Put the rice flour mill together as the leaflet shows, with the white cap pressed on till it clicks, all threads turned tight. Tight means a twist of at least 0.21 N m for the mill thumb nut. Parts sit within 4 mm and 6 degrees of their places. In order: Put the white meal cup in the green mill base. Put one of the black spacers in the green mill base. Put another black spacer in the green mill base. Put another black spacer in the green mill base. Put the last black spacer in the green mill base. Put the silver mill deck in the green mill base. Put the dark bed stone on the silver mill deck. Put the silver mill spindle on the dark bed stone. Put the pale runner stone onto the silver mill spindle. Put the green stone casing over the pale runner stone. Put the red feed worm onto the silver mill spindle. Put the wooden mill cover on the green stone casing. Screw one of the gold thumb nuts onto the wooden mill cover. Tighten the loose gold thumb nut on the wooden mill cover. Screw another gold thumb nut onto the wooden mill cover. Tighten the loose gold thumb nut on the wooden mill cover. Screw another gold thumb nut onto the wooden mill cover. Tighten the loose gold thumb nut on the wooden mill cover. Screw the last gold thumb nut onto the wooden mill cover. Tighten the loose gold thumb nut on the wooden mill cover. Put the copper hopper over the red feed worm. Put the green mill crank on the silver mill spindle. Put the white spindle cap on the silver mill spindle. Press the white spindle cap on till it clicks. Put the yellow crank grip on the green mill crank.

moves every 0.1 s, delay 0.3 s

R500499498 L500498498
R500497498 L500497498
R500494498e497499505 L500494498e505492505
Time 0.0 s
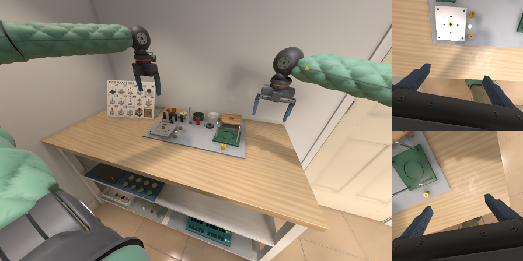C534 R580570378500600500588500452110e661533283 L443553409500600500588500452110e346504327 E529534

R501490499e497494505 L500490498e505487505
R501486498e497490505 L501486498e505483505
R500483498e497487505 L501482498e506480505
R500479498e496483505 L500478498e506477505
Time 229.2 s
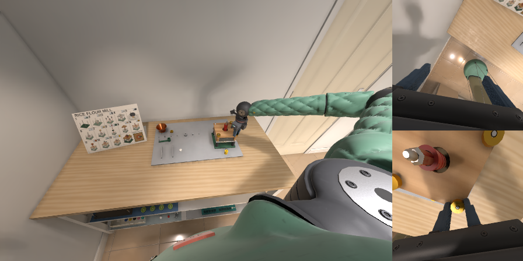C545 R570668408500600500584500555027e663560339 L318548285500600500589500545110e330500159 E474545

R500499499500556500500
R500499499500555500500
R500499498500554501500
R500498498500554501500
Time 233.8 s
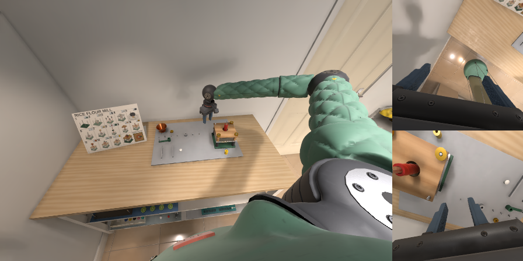C545 R514652424500600500428500431043e625561374 L318548285500600500589500545110e331500158 E474545

R456518513500486501500
R457517513500486500500
R457518512501487500500
R456519513501487501500
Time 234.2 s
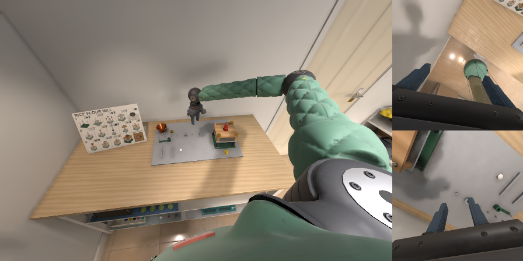C545 R494660430500600500444500417043e606565383 L318548285500600500589500545110e331500157 E474545

R457520514500487501500
R457521514500487501500
R457521513501487500500e442516508
R458521512501487500500e440517506
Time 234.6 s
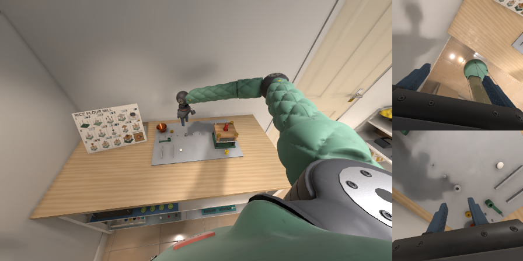C545 R475669436500600499461499408043e585571389 L319548284500600500589500545110e331500157 E474545

R460519512501488501500
R466517511501490501500
R478511507501493500500
R492504502
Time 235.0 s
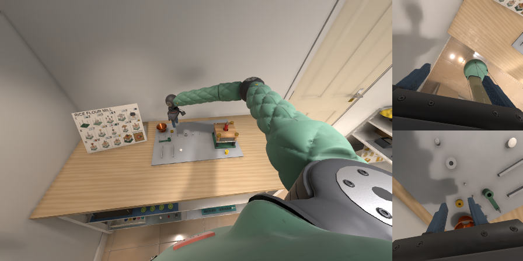C545 R456679442500600500480500402043e564577391 L319548284500600500589500545110e332500157 E474545

hold
R503498499500500501500
hold
R501499500
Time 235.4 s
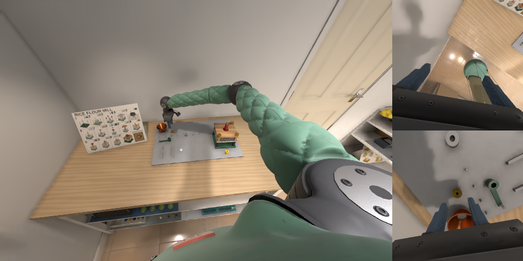C545 R450682443501600500486500401043e557579391 L319548284500600500589500545110e332500157 E474545

R500507500
R501522500
R502532499
R503534499
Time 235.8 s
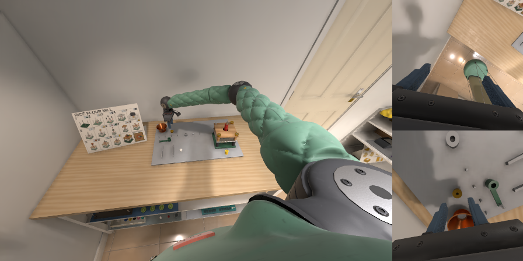C545 R449683444500600500486500401043e555580391 L319548284500600500589500545110e332500157 E474545

R502526500
R502516499
R501506500501500500460
R501501499501500500460
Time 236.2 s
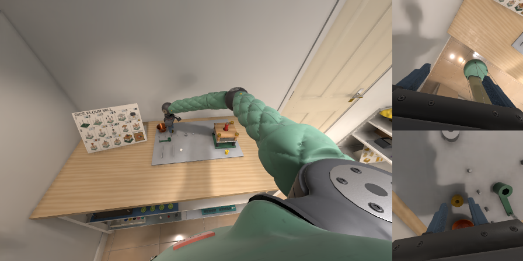C545 R450697444500600500486500401043e552588389 L319548284500600500589500545110e332500157 E474545

R501499499500500500460
R502498499500500500473
hold
hold
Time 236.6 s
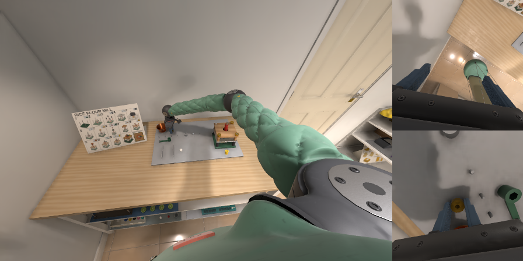C545 R450699444500600500486500401027e551589389 L319548284500600500589500545110e332500157 E474545

R502494500
R502486500500499500500
R510476499500493501500
R525469497500483501500
R538468496500475500500
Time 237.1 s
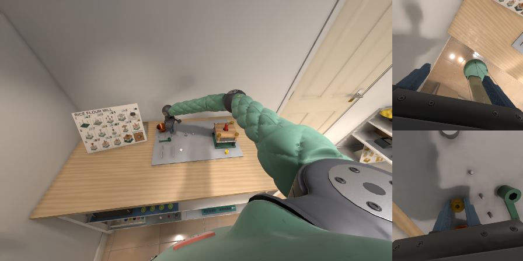C545 R450698444500600500487500401027e552588389 L319548284500600500589500545110e332500157 E474545

R545470495499470500500e537481501
R547473495499467500500e535482500
R548476495500466499500
R549478495500465499500
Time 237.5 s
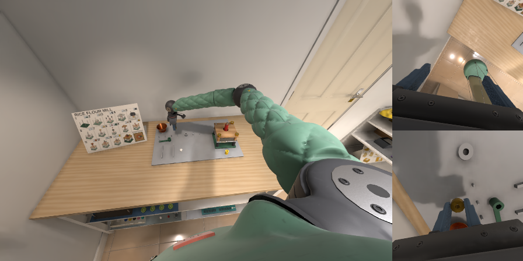C545 R462686443500600501516501401027e570578390 L319548284500600500589500545110e332500157 E474545

R549479494499465500500
R549480494499466500500
R551480495500465500500
R551481495500464500500
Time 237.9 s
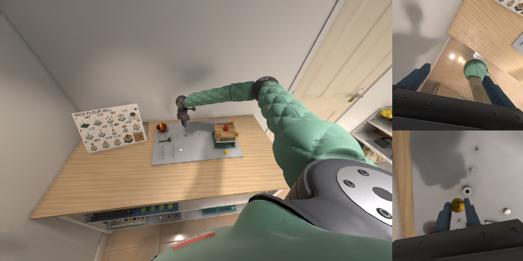C545 R481676441500600501563501422027e590571388 L319548284500600500589500545110e331500157 E474545

R551482495500464499500e535488487
R551483494500464499500e534488486
R550484494499464500500e532491485
R552486494499463500500e534492482
